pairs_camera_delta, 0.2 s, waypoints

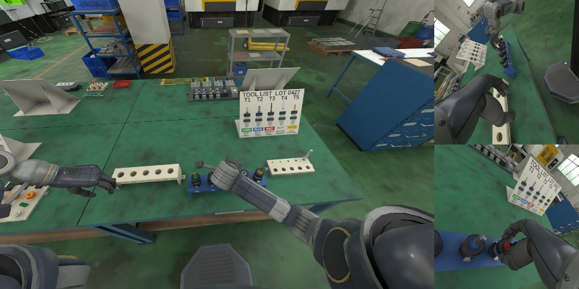R 48 139 668, 0 64 77, 34 -72 60, 32, tips 12 24 124, 24 69 125, 8 72 125, -10 43 56, -22 42 51. L -398 164 498, 0 64 77, -94 26 -22, 40, tips 15 -19 124, 24 -74 125, 7 -74 125, -10 -40 66, -21 -39 60. Base. Camera 743, 0 -64 -77

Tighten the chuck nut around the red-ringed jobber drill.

R: position x=+3 y=+1 z=+0 rotation rx=-0.3 ry=+0.6 rz=+0.2 grip=-14 thumb thumb_x=-1 thumb_y=+3 thumb_z=+0 index index_x=+0 index_y=-1 index_z=+0 middle middle_x=+0 middle_y=-2 middle_z=+0 ring ring_x=+0 ring_y=+0 ring_z=+0 little little_x=+0 little_y=+0 little_z=+0 | L: position x=+1 y=+0 z=+0 grip=+1 thumb thumb_x=+0 thumb_y=+0 thumb_z=+0 index index_x=+0 index_y=+0 index_z=+0 middle middle_x=+0 middle_y=+0 middle_z=+0 ring ring_x=+0 ring_y=+0 ring_z=+0 little little_x=+0 little_y=+0 little_z=+0 | base forward=+0 left=+0 turn_left=+0.0
